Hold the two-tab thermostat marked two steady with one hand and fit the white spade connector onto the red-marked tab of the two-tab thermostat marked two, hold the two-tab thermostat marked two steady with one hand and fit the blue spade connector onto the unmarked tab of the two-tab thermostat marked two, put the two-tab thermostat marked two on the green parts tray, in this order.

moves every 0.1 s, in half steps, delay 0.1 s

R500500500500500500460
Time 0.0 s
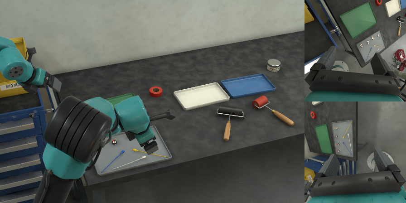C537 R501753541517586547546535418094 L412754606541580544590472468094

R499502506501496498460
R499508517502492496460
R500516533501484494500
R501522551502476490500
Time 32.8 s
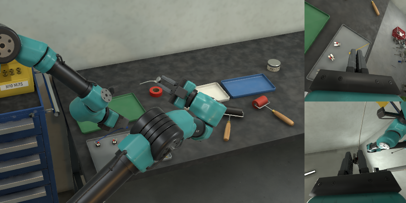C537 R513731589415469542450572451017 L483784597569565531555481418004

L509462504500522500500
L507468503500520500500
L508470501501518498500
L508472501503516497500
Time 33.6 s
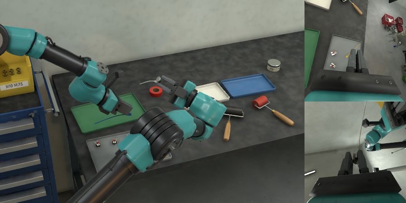C537 R513731588415469542450572451017 L486770598578562512529482406004

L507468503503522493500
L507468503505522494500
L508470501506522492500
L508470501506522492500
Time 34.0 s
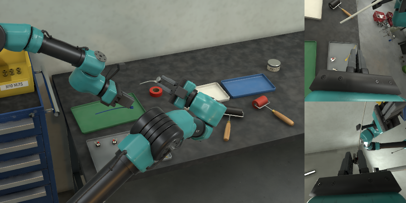C537 R513731588415469542450572451017 L488763598582557499510485402004

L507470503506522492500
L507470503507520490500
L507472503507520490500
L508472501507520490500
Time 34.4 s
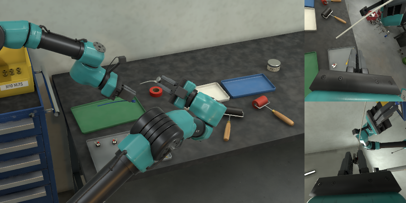C537 R513731588415469542450572451017 L490757599585552490495489401004

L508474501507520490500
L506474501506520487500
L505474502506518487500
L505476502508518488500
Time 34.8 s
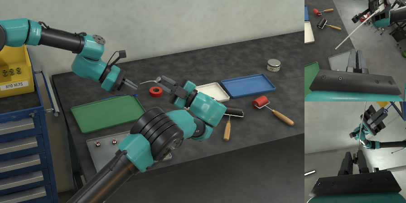C537 R513731589415469542450572451017 L491750599587544478478496403004

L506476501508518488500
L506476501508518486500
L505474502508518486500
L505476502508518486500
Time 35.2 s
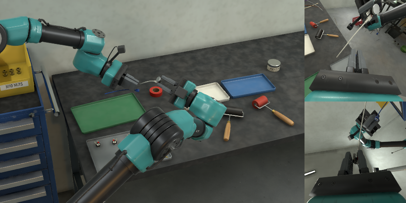C537 R513731589415469542450572451017 L493746599587538470466503406004

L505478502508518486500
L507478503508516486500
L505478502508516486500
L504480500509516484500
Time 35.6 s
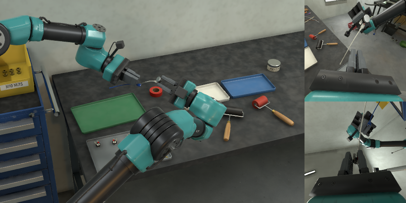C537 R513731588415469542450572451017 L494741600587532461456513411004

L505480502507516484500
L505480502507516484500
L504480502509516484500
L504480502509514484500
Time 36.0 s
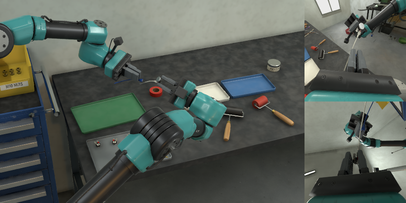C537 R513731588415469542450572451017 L495736600585524452447524419004

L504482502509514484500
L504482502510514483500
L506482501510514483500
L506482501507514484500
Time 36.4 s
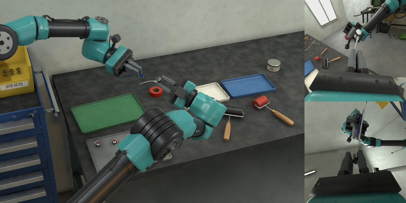C537 R513731589415469542450572451017 L496732601581517444443539428004

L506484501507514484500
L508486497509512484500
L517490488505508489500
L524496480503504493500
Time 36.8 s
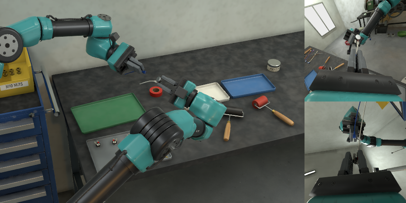C537 R513731588415469542450572451017 L498728600578511438441548435004

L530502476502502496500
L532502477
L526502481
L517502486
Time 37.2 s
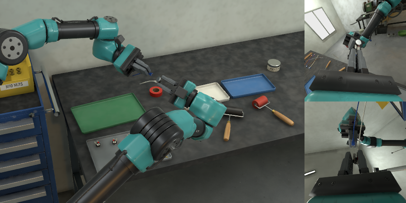C537 R513731588415469542450572451017 L504729595577510437442550436004

L508502493
hold
hold
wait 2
L503502499497502497500
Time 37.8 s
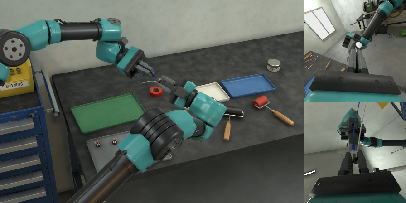C537 R513731588415469542450572451017 L506729594577510438442550436004

L503506497494506493500
L504508495493508490500
L507506494494508489500
L507504494495504491500
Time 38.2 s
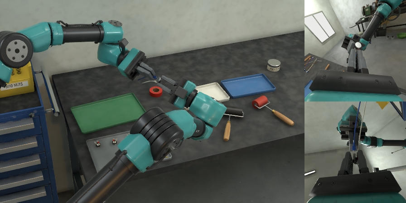C537 R513731588415469542450572451017 L506730593575504434442551436004

hold
hold
L500500500
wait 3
L501498498
L502498496
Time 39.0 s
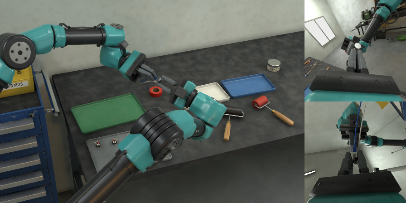C537 R513731588415469542450572451017 L507731592574500433442551436004

L502498496
L502498496
L504496495
L505496494
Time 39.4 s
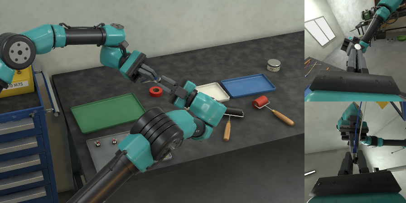C537 R513731588415469542450572451017 L508730591575501433442551436004

L507496490
L508494488498500499500
L510494487
L510492487
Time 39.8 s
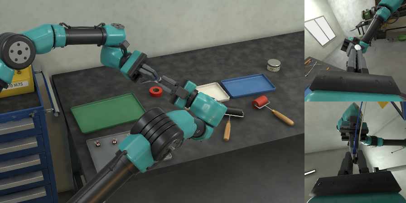C537 R514731588415469542450572452017 L508730591575501434443551436004

L512492483
L513490482501504498500
L514490480502508496500
L514492480502510496500
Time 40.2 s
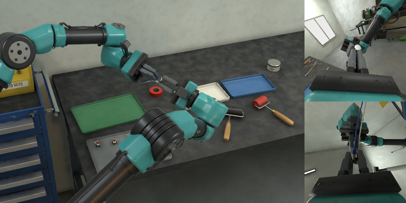C537 R514730587415468542450572452017 L509729590574503433442551437004

L513492482502510496500
L514492480504512495500
L511492481504510495500
L509494484
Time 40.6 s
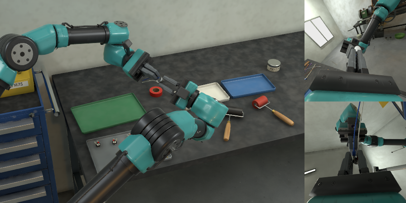C537 R515731587415468542450572452017 L510728589571505429439554443004

hold
hold
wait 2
L505496489
L502498495
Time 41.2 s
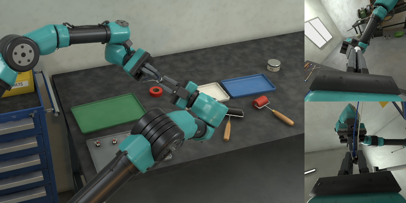C537 R514730587415468542450572452017 L510728589570505429439555443004

L497500501
L493504506
L492504507
L494504508
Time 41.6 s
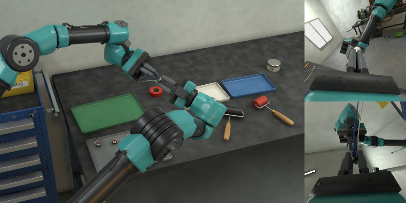C537 R513731589415469542450572451017 L509729590570503428439555443004

hold
hold
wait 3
L498502504500500500510
L499502502
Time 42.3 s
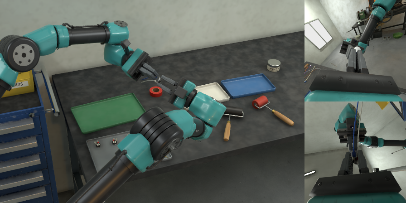C537 R513731589415469543450572451017 L508729591569503428439555443007

L500500500
L502500496
L498500499
L493500506
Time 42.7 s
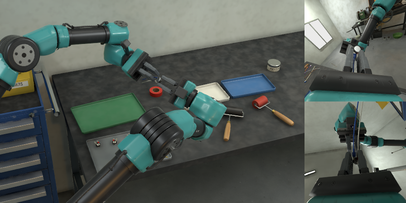C537 R513731588415469542450572451017 L508729591569503428439555443014

L484500517
L475498526
L457494531
R499500502 L445490530500500500526
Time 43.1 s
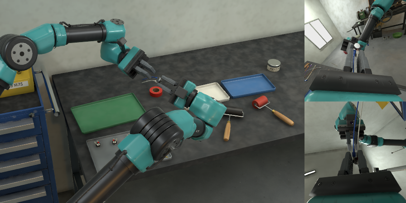C537 R513731589415469542450572451017 L501728596569503428439555443014

R493504506501504498500 L429482525
R488510512501510494500 L419478518
R478516521501518487500 L415476514
R469522530503524484500 L420478512
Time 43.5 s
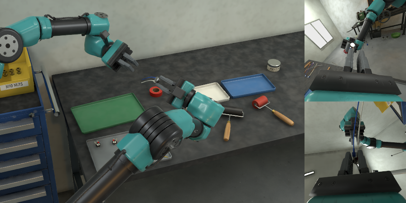C537 R510734592418474550450575457017 L484724600570503428439555443020

R463526534503528479500 L436482511
R464530536503528475500 L460488506
R465530534502526472500 L481494503
R462530535500524471500
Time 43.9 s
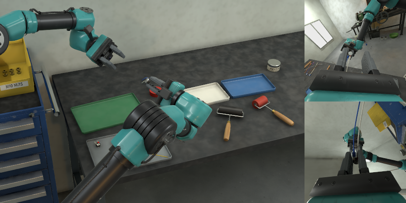C537 R502740600426488566458585468017 L476721602570503428439555443040

R465534534501522470500
R465534534501518468500
R465532533500516467500
R464534532498516466500
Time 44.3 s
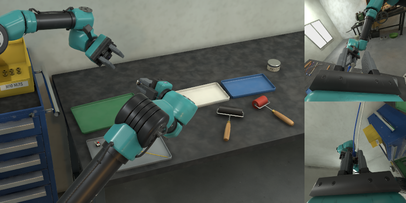C537 R494748608434504575475593473017 L476721602569503428439555443040

R466536531498514466500
R466536531499512464500
R467536529499508464500
R467536529497508463500
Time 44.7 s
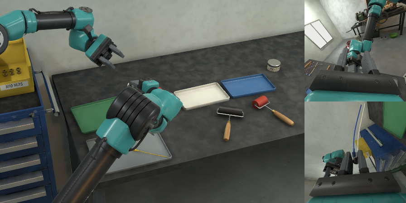C537 R487756614444522580498596473017 L476721602569503428439555443040

R469536530497506463500
R468536527495504463500
R468538527495502463500
R468536527494502464500
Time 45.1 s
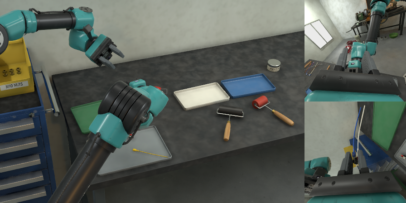C537 R480764621454539580524592469017 L476721602569503428439555443040

R471538526494500464500
R471538526495500463500
R471538526492498464500
R471538526492496464500
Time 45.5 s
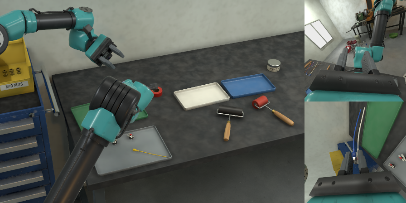C537 R474772626466554577548580465017 L476721602569503428439555443040

R473538525492496464500
R471538524492496465500
R471538524490494465500
R471540524490494465500
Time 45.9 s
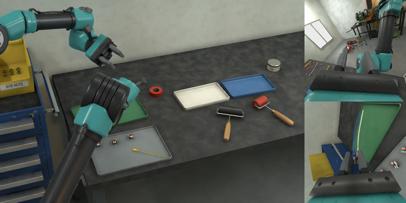C537 R468780631477565572567564463017 L476721602569503428439555443040

R473538525492494465500
R471540524490492465500
R472540527487492466500
R473540525487492466500
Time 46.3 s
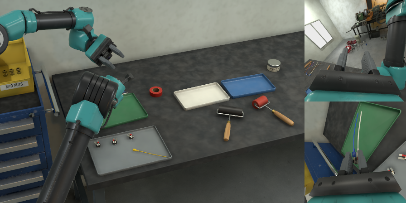C537 R462789637492575566583542463017 L476721602569503428439555443040

R473540525486490467500
R473540525486490467500
R471542524485492469500
R475542522486492472500
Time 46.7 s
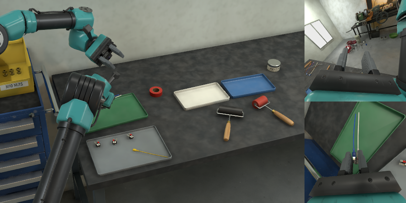C537 R456799643508582556593514466017 L476721602569503428439555443040

R479546517490494478500
R488548512494496484500
R493548506497498492500
R497544501
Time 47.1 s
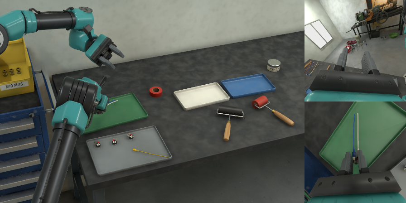C537 R453808645515584553595503469017 L476721602569503428439555443040

R500536500
R500524500
R500512500
hold
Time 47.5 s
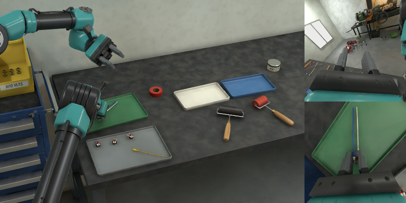C537 R453814645515584553595503468017 L476721602569503428439555443040

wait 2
R500504500
R500508500
R500510500
R500510500
